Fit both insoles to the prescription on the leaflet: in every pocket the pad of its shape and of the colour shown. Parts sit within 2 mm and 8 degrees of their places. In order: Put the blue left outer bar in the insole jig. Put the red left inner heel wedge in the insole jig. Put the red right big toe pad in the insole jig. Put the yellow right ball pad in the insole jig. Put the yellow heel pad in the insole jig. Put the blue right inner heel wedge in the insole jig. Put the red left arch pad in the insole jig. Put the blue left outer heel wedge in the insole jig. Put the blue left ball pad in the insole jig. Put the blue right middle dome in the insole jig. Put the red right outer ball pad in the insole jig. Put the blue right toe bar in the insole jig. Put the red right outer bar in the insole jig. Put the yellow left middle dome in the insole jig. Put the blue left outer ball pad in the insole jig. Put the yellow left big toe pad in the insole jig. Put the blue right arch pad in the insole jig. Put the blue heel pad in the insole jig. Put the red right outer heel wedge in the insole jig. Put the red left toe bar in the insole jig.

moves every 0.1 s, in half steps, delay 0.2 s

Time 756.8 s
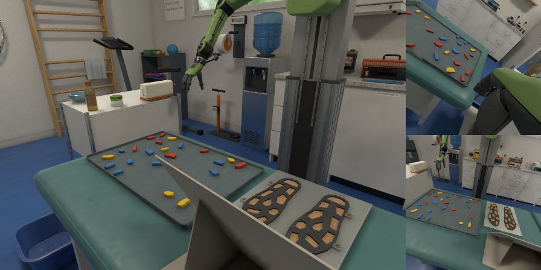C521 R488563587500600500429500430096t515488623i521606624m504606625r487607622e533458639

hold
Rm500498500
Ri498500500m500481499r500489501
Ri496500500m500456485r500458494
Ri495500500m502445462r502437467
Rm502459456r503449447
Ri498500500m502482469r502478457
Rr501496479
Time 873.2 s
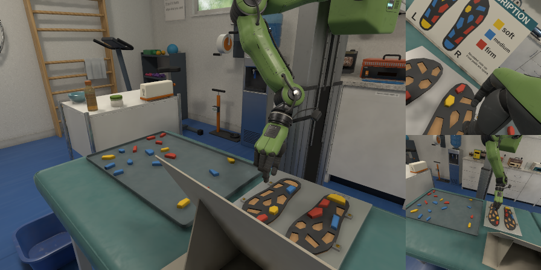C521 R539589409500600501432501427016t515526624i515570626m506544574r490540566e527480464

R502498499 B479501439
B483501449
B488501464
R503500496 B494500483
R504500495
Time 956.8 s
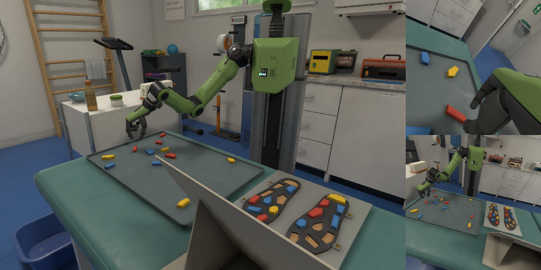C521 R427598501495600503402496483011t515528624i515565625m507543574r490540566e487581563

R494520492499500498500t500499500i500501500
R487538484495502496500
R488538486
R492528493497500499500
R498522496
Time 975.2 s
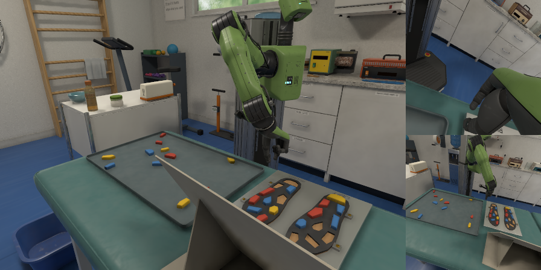C521 R556597446500600500585500552008t515530624i515564626m506543574r490540566e518494471

B500500438
B500500437
B500500443
B500500454
B500500470
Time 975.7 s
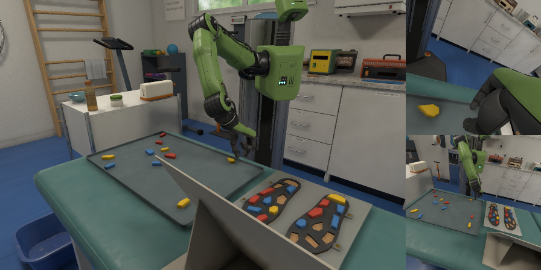C521 R529597457500600500595500532008t515530624i515564626m506543574r490540566e497494490

B500500488
R504500500
hold
hold
hold
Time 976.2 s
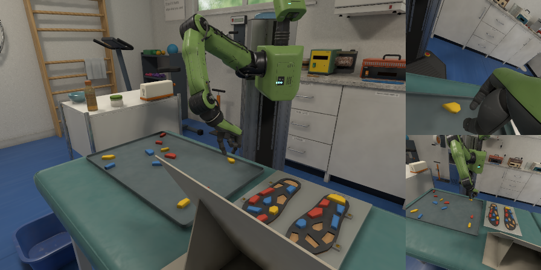C521 R523597461500600500596500527008t515530624i515564626m506543574r490540566e493494495

R497524524504500495500t500496500i500504500
R494546546509500491500t500493500i500506500
R496542536
R500526513498500501500
R504516503
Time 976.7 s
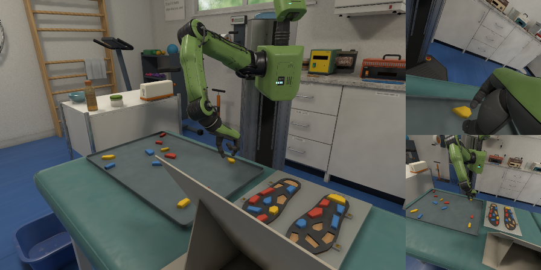C521 R522605467505600504596494527016t515525624i516568626m506543574r490540566e490499495

R502510499497500504500
R496506497
R495502498
R489502497502500499500i499500499
R487502496i499499499
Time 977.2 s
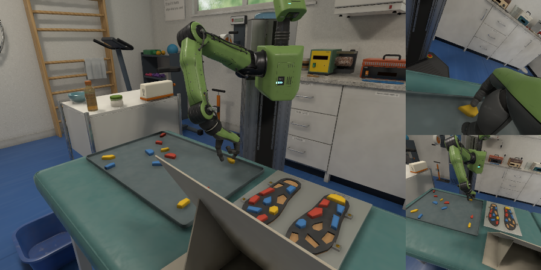C521 R522607467503600502596497527019t515524624i516571626m506543574r490540566e490500494

R489502497
R495500498499500498500i500498500
R497492499501500497500i500498500
R502482495
R513460477497500504500
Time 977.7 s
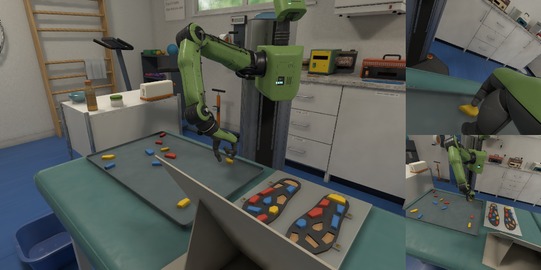C521 R520606467505600503596495527019t515523624i515570625m506543574r490540566e489501495

R523446461494500510500
R517460471495500507500
Ri500500501
Ri500500501
R498502501500500500500i500499500
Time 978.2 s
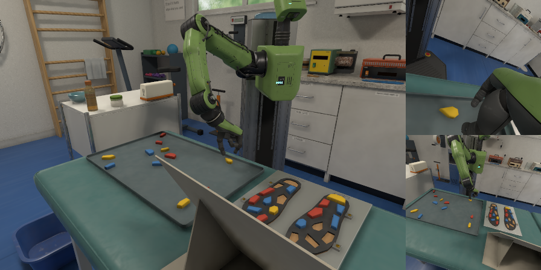C521 R523597460500600500596500527018t515523624i515570625m506543574r490540566e493494495

R502504504i500499499
R504520521503504496500
R501536538507508492500
R499538532504506495500
R500530518500502500500
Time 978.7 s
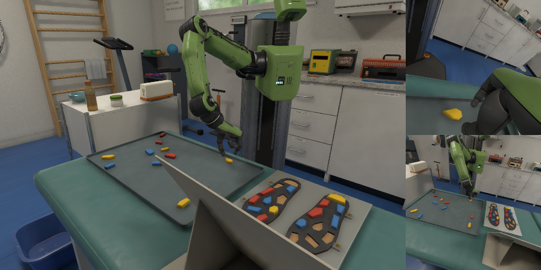C521 R523602465503600503597496524018t515523624i515569625m506543574r490540566e491497496

R504522507497500504500
R503518505497500504500
R501514502497500504500
R500510500497500504500
hold
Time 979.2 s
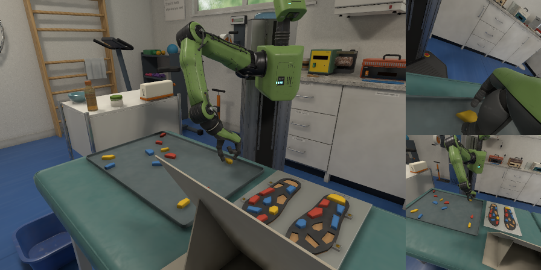C521 R523608468501600501597498523018t515523624i515569625m506543574r490540566e490500495

hold
hold
Rt500505500i500496500
hold
hold
Rt500504500i500496500
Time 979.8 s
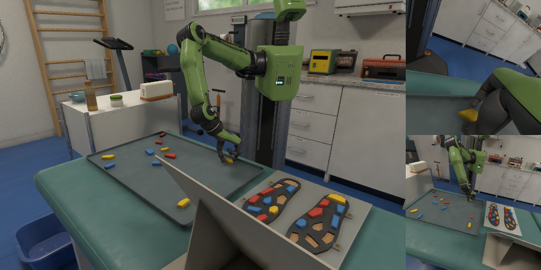C521 R523609468501600501597499523013t515527624i515567625m506543574r490540566e490500494

Rt500504500i500496500
Ri500496500
Rt499500500i500499500
Rt500504499i501496499m500500499r500500499
Rt500508497i501492497m500500497r500500497
Rt501511497i501489497
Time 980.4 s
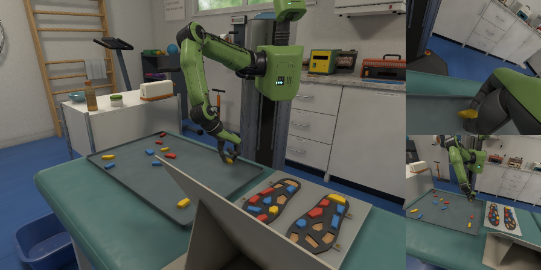C521 R523609468501600501597499523009t515530625i515564626m506543574r490540566e490500494

R500498500i501490497m500500497r500500497
R500492500501500497500m500500497r500500497
R500484500503500496500m500500497
R500478500506500495500m500500497r500500497
R493472486504512495500t501511497m500500497
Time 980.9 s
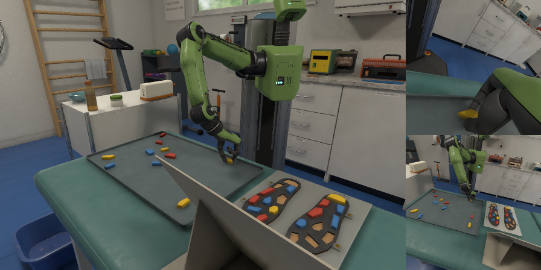C521 R523608467502600501597498523007t515531624i515562625m506544570r490540561e490499495

R481470463503536501500m500500497r500501497
R473470448503552505500
R472476445504556507500m500500497r500501498
R473482447503558505500
R473486447503558505500m500501498r500501498
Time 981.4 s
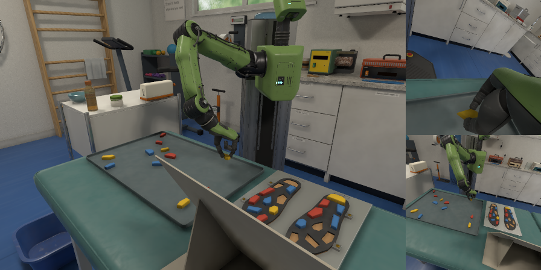C521 R519600459502600504600498494007t515531624i515562625m506544566r490541558e485498501

R469490448503556505500
R468494447503556505500
R466498448501558506500
R465500449500558504500
R465502450499556503500
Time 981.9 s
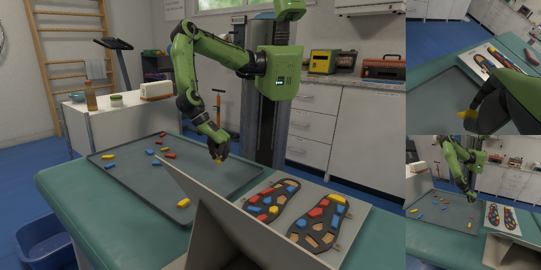C521 R510597445500600507582504443007t515531624i515562625m506545563r490542556e484497504

R463504449499556503500
R462504448499558503500
R462506448496558502500
R463506449493556499500
R465504450492554497500
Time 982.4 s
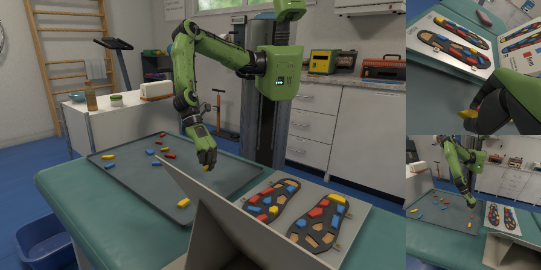C521 R500598431501600507540505408007t515531624i515562625m506545563r490542556e487498500

R470502455492546497500
R479504464494536496500
R488502477495524498500
R495500491497510499500
hold
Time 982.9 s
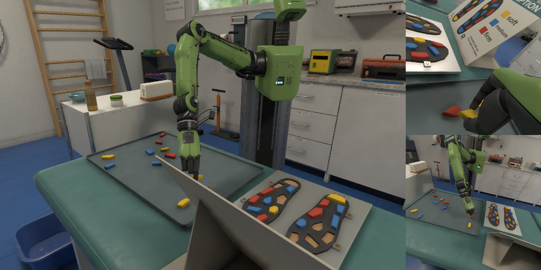C521 R492599419506600499498499400007t515531624i515562625m506545563r490542556e491499494

R500500500
R500500500
B501500503
B504500514
B509500531
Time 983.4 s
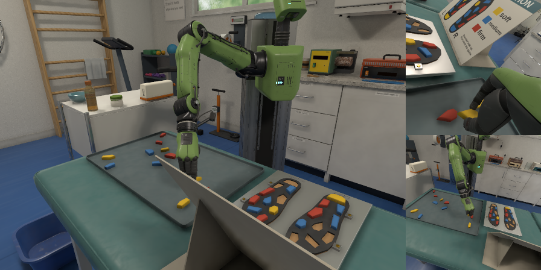C521 R492599418506600498496498400007t515531624i515562625m506545563r490542556e491499493

R504500495 B513501546
B516501557
R504500498 B518501565
B519501568
B519501569
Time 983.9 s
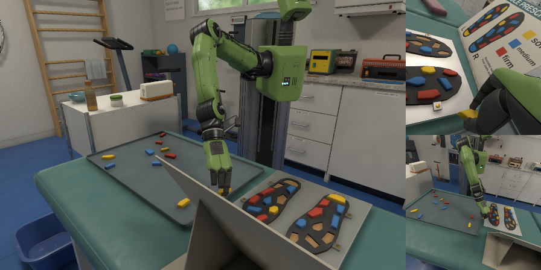C521 R522599395506600499514498401007t515531624i515562625m506545563r490542556e508499470

B518501564
B516501556
B513501544
B509500531
R496500502 B504500515
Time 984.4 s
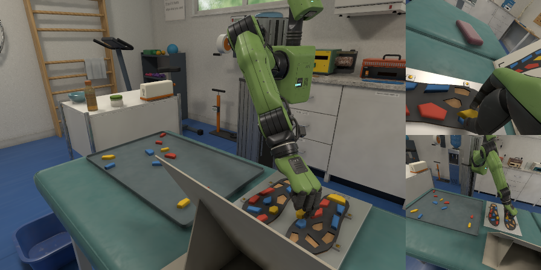C521 R566599375506600501536499407007t515531624i515562625m506545563r490542556e535499444

R495500503
hold
hold
hold
R496512502499500503500
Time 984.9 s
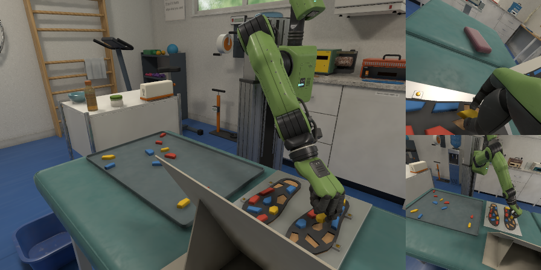C521 R570599374506600501538499408007t515531624i515562625m506545563r490542556e538499442

R493522504498500505500
R497522504498500505500
R501516502500500504500
R500512500502500504500
R500510500
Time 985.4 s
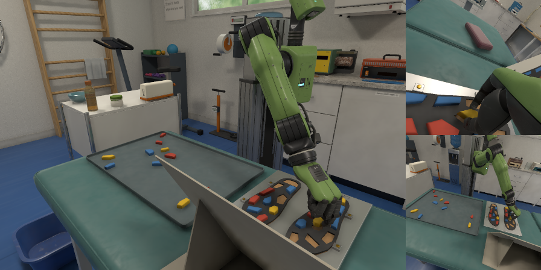C521 R569603374502600500538500408007t515531624i515562625m506545563r490542556e539501441

R502508499501500502500
R502506499499500503500
hold
hold
hold
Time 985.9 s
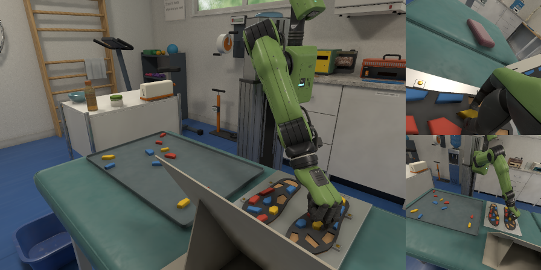C521 R569605374500600501538501408007t515531624i515562625m506545563r490542556e541502440

hold
hold
R501502502
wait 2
Rt501505499i501495499
Rt500499500i500499500
Rt500499500i500502500
Rt500498500i500503500
Ri500503500
hold
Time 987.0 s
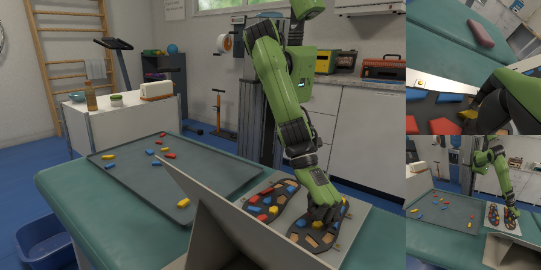C521 R569605374500600500538500407010t515529624i515563625m506545563r490542556e541502440

Rt500498500i500502500
hold
Ri499502500
Rt500498500i499502501
R500500500
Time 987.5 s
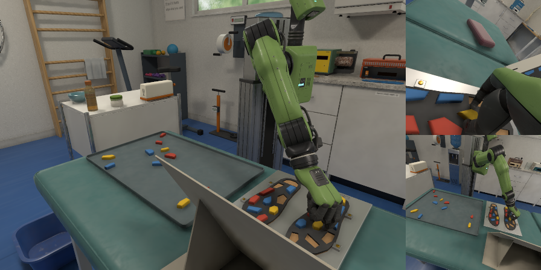C521 R569605374500600501538501408013t515527624i515565625m506545563r490542556e541502440

Ri500502501
R500498500
R500494500501500497500t500501500i500502500
R500486500500500496500
R500478500497500495500t500500501m500499505r500499505
R500472500497498495500t500499500m500500506
R498472501498498492500m500499504r500499505
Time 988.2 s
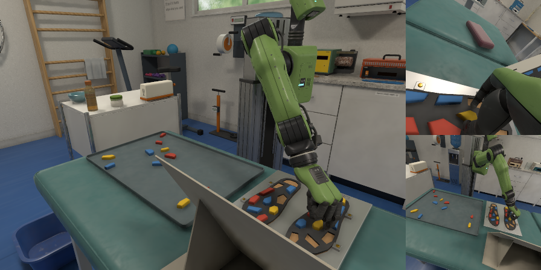C521 R569602374503600500538499408014t515527624i515567625m506544564r490542557e539500441

R498472501498500492500m500498504r500499505
R498474501498500492500m500499504r500499505
R500482500m500499503
R500492500499498498500m500500502r500500502
R500498500m500501502
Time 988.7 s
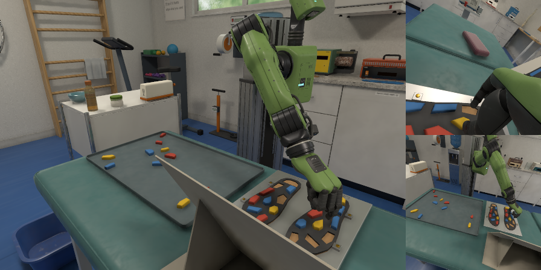C521 R569596374509600498539495408014t515526624i515567625m507542572r490540565e533498444

hold
hold
Rm500501501
hold
R499498498
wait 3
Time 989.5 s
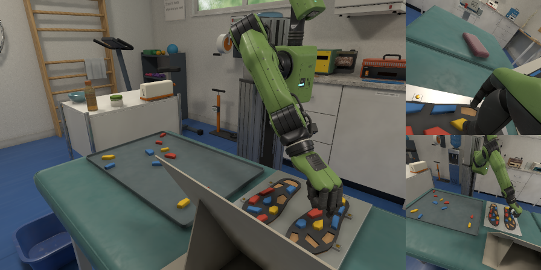C521 R569595374509600498539495408014t515526624i515567625m507544574r490540566e533498445

B499500496
B495500485
B490500468
R496498502 B485501452
R495500503 B482501440
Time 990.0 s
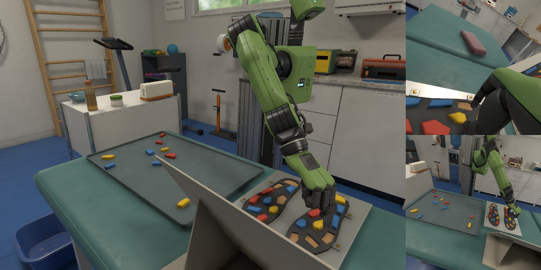C521 R560596377509600498535495406014t515526624i515567625m507544574r490540566e527498449

B479501435
B479501433
B480501435
B482501443
R502500499 B485501455
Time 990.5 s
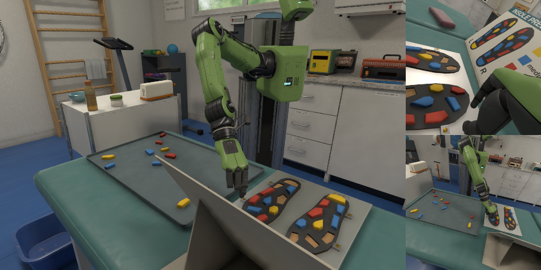C521 R514595401508600496511495401014t515526624i515567625m507544574r490540566e499498479

B490500469
R503500496 B496500486
R504500495
R504502495
hold
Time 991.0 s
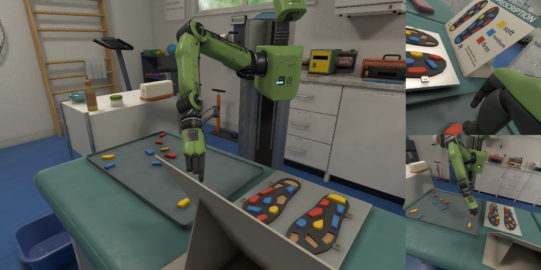C521 R497595414508600495501495400014t515526624i515567625m507544574r490540566e490498493

hold
hold
hold
R458508519486516498500t500499500i500501500
R418512538470532495500
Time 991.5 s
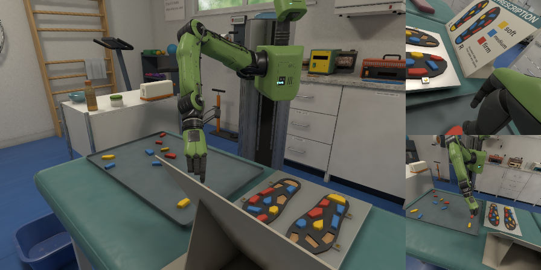C521 R498595414508600495502495400014t515526624i515567625m507544574r490540566e491498493

R407510546465538498500
R413506540465540502500
R421502534469544505500
R424500532471548506500
R424496532476552506500
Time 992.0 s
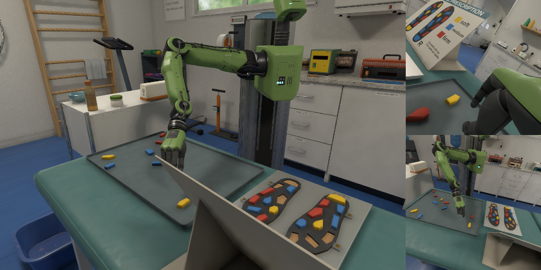C521 R475597423500593463467465412016t515525624i515568625m507544574r490540566e469517519

R423494530478554505500
R423494530482556505500
R425498529488558504500
R428500526494558501500
R430498525498560496500
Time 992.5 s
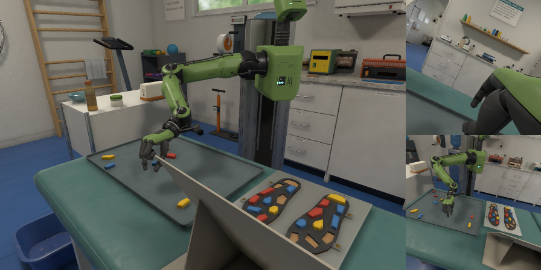C521 R452596431474584453432449447016t515525624i515568625m507544574r490540566e467546536

R431494528502560495500
R432496530504558491500
R435498531506558486500
R440498531509556482500
R441496530510554479500
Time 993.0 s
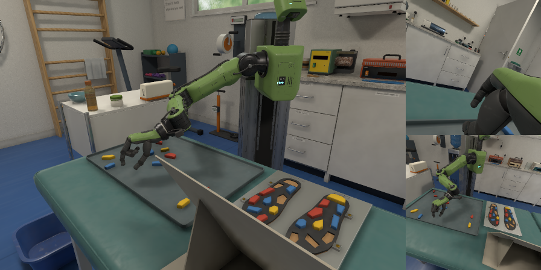C521 R434597439461588475410458491016t515525624i515568625m507544574r490540566e476567528

R443496534510552475500
R448496538508550471500
R450494543508548471500
R455494548507544470500
R463496550505538470500
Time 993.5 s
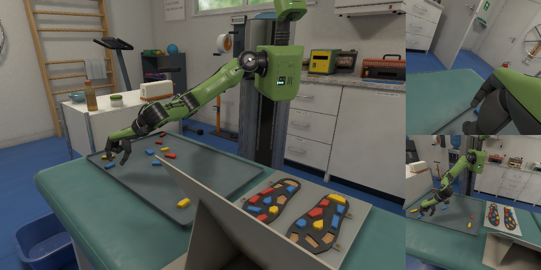C521 R421598449479598498408481533016t515525624i515568625m507544574r490540566e482565510

R475498544503530476500
R484500535501522484500
R492500520500512491500
hold
R501500502
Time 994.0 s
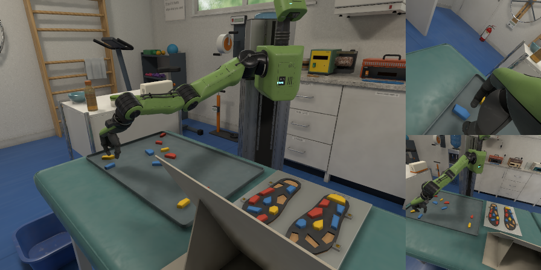C521 R415598459500600503417499556016t515525624i515568625m507544574r490540566e482556502

hold
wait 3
R499498503500500500500
hold
hold
hold
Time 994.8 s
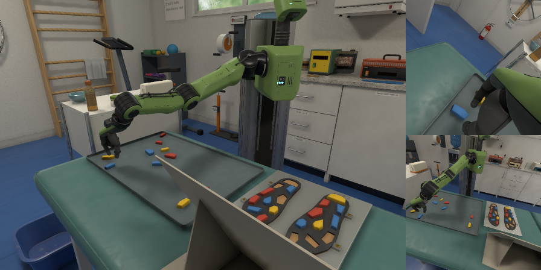C521 R415597459500600503417498556016t515525624i515568625m507544574r490540566e482556503

R486520503500496500500
R473540509498494501500
R478540509
R488530504498500501500
R496522500498500501500
R497518499498500501500
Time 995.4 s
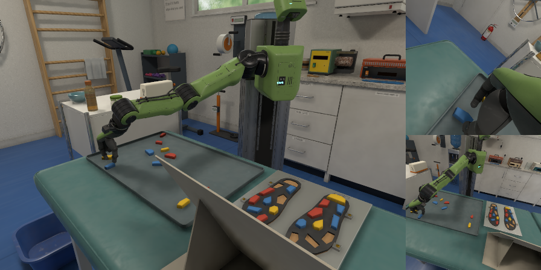C521 R411605461500600503416499554016t515525624i515568625m507544574r490540566e482556502

R500514500
R500508500
hold
R500500500
hold
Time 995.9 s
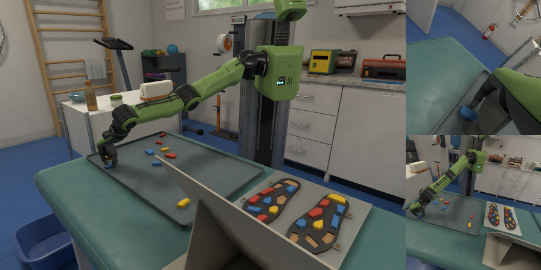C521 R410609461500600501416499553016t515525624i515568625m507544574r490540566e483557502

hold
Rt500504500i500496500
hold
Rt500504500i500496500
Rt500503500i500496500
Rt500503500i500496500
Rt500503500i500495500
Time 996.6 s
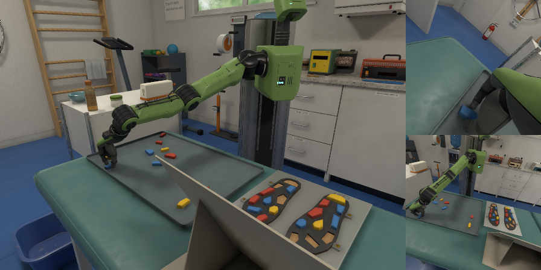C521 R410609461500600501416499553009t515530624i515564625m507544574r490540566e483557502

Rt500503500i500497500
Rt500502499i500497499
Rt500506498i501493497m500500498r500500498
Rt501510497i502489496m500500497r500500497
R500498500t501511497m500500497
R500492500m500500497r500500497
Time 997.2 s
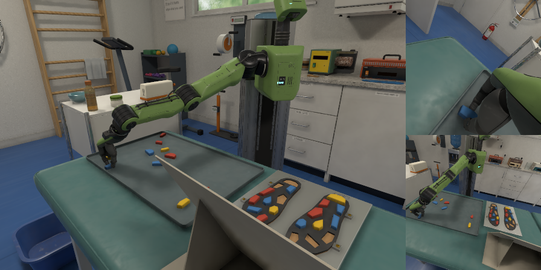C521 R410609461500600501416499554006t515531624i516560625m507544573r490540565e483557502

R500484500m500500497r500500497
R500478500m500500497
R497474490502492508500m500500497r500500497
R493472477503476523500
R487474471504464534500m500500497r500501497
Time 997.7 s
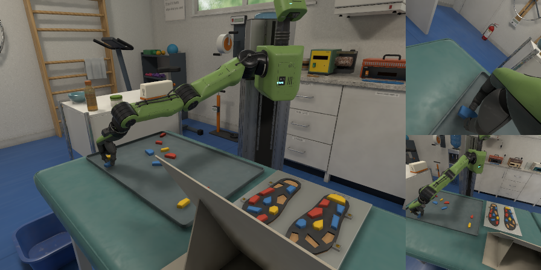C521 R410605461499600502415498553006t515532624i516560625m507544568r490541560e482556503

R486478473504460538500
R485482479504458538500m500500497
R482486482505456536500m500500497r500501499
R481488485504454534500
R479492486503452532500
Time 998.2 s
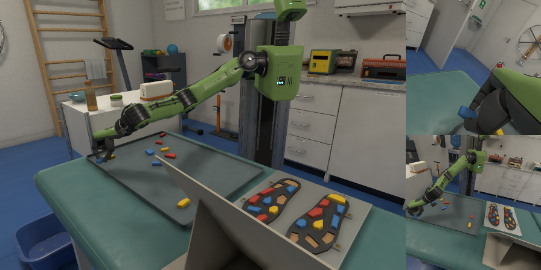C521 R405598454466594499408467520006t515532624i516560625m507544564r490542557e477563519

R479494486503452528500
R479496486505452522500
R484498486506452517500
R486500487508454512500
R491500487508456507500
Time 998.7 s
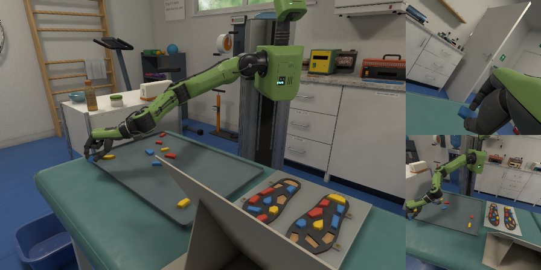C521 R399596450446583483421444477006t515532624i516560625m507544563r490542556e469554533

R495500489510458502500
R499500489511460499500
R503502489513462495500
R507504492514462493500
R511504495515464490500
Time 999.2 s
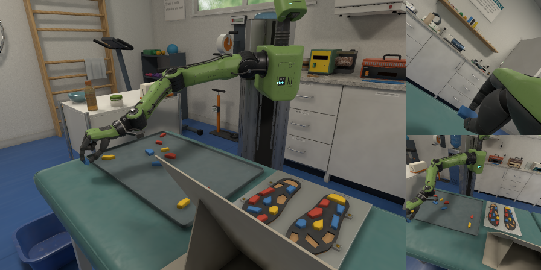C521 R398596446453583470439445443006t515532624i516560625m507544563r490542556e466539535

R514502497519466488500
R519502502520466487500t502511497i501492498m500501500r499501499
R524502503522466486500
R528502506523470484500
R531502509523470484500
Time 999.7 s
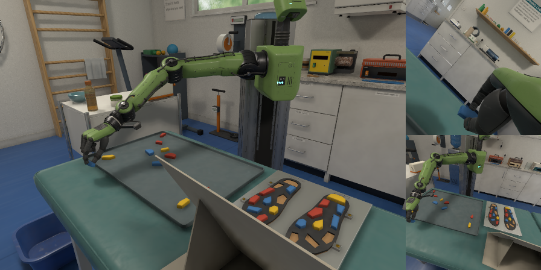C521 R402598445472592472458462417006t515532624i516560625m507545563r490543556e466530529

R534500514525472483500
R537500519526472480500
R541500524528472479500
R541502526527474482500
R534500523521480485500
